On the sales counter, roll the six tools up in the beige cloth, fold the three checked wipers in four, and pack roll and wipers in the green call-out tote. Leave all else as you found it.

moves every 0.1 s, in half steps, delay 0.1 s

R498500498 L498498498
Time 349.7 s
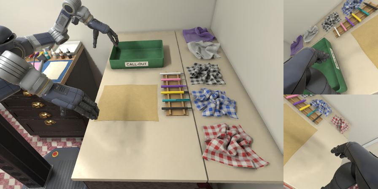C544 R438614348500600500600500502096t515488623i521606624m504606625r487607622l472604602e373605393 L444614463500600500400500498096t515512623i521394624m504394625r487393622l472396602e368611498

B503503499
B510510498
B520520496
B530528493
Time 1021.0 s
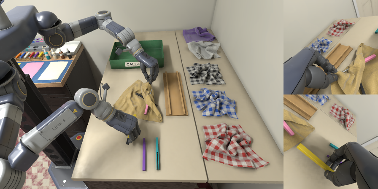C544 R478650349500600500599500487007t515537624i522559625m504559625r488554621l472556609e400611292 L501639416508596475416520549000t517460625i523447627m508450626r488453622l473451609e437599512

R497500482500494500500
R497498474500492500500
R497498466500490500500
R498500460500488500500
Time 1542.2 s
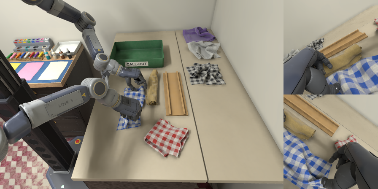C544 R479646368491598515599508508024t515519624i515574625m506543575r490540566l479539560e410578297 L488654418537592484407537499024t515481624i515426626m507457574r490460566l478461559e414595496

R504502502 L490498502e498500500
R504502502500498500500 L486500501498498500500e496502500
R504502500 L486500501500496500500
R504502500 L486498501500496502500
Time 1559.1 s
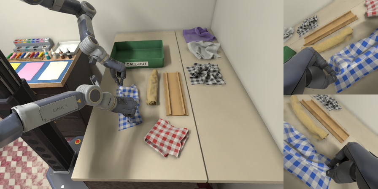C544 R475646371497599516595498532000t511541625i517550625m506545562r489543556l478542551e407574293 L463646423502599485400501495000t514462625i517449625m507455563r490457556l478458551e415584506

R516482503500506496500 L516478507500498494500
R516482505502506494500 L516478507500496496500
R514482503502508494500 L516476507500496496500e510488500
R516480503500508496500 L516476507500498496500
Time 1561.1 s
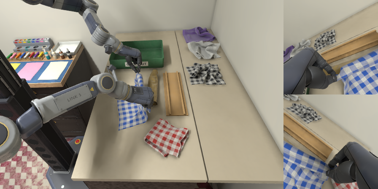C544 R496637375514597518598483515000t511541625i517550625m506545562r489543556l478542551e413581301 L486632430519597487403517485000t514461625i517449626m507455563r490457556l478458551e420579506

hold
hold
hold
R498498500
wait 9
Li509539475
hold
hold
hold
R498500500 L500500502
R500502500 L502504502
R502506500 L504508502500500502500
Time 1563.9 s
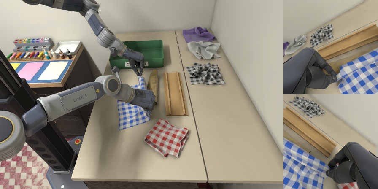C544 R495641375505598517598492516000t511541624i517550625m506545562r489543556l478542551e416578302 L488639430511598486401510486000t514461625i517448626m507455563r490457556l478458551e422579505

R480500497498498512500 L476504495497502514500
R480502497498498512500 L476504497497502514500
R480502497498498512500 L476504497500502512500
R480502499498498512500 L476506497500502512500
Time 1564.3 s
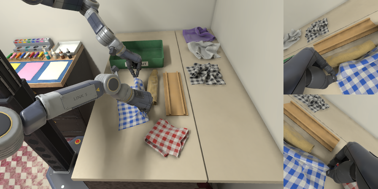C544 R491642374496599515598501518000t511541624i517550625m506545562r489543556l478542551e418574301 L482640429501599485401499487000t514461625i517448626m507455563r490457556l478458551e422578505

R482504497498498512500 L476508497498502512500
R482506497500498512500 L478508497498502512500e506492500
R482506497500498512500 L478508495500502512500
R482508497498498512500 L478510497500502512500
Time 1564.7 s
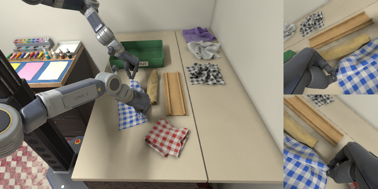C544 R487643373487598514598510519000t511541624i517550625m506545562r489543556l478542551e419572301 L477642429492598484401490489000t514461625i517449626m507455563r490457556l478458551e422577506

R482508497498498512500 L478512497498502512500
R482508497498498512500 L478512497498502512500
R482508497498498510500e510490504 L478510497500502510500
R482508497498500510500 L478510497500502510500
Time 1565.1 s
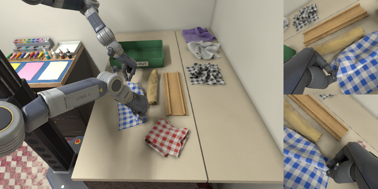C544 R483645372478597512596519520000t511541624i517551625m506545562r489543556l478542551e421571301 L473644428483597482402481491000t514461625i517449626m507455563r490457556l478458551e422577506

R482508497498498512500 L478510495500502512500
R482508497498498512500 L476512495500502512500
R482508499498498510500 L478510497498502510500
R484508499498498510500 L478510497498502510500
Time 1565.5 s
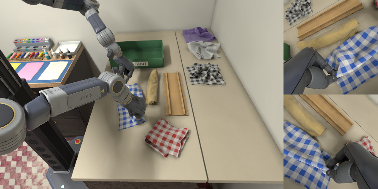C544 R479648372470595510594528521000t511542624i517551625m506545562r489543556l478542551e422570302 L468647427475595482404473492000t514461625i517449626m507455563r490457556l478458551e422578505

R486506499500500508500 L480510497500502510500
R490502498500500506500i508463476 L486506497500500508500
R492502498 L490504500500500504500
R496500500500500502500 L494502500
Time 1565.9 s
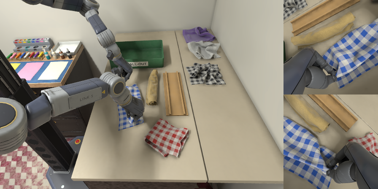C544 R477649371464593509592533522000t511542624i517551625m506545562r489543556l478542551e422570302 L464649426468593481406467493000t514461625i517449626m507455563r490457556l478458551e422579505

hold
hold
hold
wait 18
R498500500498498504500 L498500500500500506500e510492498
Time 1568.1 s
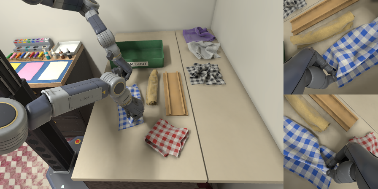C544 R477649371464593509592534522000t511542624i517551625m506545562r489543556l478542551e422570302 L464649426468593482406467493000t514461625i517449626m507455563r490457556l478458551e422579505

R498500498498498512500 L498500500498502512500e516488495
R498500498495498520500 L500498500497504518500
R498500498495496524500 L502498500497504524500
R500498500495494526500 L502498498497504528500
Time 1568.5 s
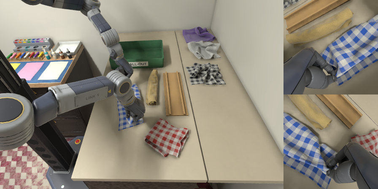C544 R476649371454588506587544522000t510542624i517551625m506545562r489543556l478542551e425569305 L464649426458589481410456496000t514461625i517449626m507455563r490457556l478458551e424577504

R498498500495496526500e535490537 L500498498495504528500
R498498500495496520500 L498498498497504522500
R496498498495498514500 L498498500497504514500
hold
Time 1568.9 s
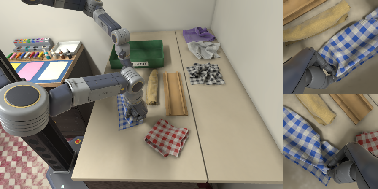C544 R476649371439579502577559523000t510542624i517551625m506545562r489543556l478542551e431568312 L464649425442579480420440500000t514461625i517449626m507455563r490457556l478458551e428576501

R498498500500500502500
Rt512537479
Ri507467478
Rt515527485i505481486 Lt510465480i507532478
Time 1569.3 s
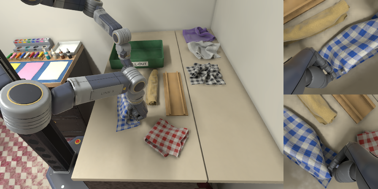C544 R476649371437578501576561523000t510559617i522524611m506547562r489543556l478542551e432568313 L463648426440578480421439501000t508447619i520465619m507455562r490457556l478458551e428576500

Rt508516490i500497498 Lt511476487i504518487
Rt507508496i499504503m500498503r500499501l500500501 L498500500t509485493i502509494m500502502r500501501l500501501
Rt505488504i496523511m501496506r501498505l500499503 Lt508507503i498488504m500501504r500502504l501501504
Rt501471508i494538514m501497510r500499506l501498507 Lt504525505i495467508m500504508r500501506l500501505
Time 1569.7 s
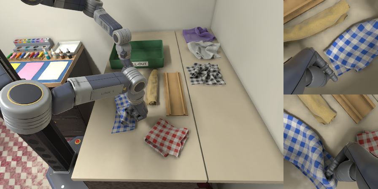C544 R476649370437578501576561523000t511559616i522524611m506547562r490543556l478542551e432568313 L464649426440578480421439500000t508445619i520466619m506454562r490457556l478459551e428576500

Rt501470507i493543514m501498508r500498508l501498504 Lt504528505i496472506m500502507r500502508l501502507
Rt501473506m500499505 Lt505525505i496473506
Rt504482504i497522505m499500504l500500502 Lt507516503i498484502m500499505
Rt504492501m500500502r500500502 Lm500500505r500500502
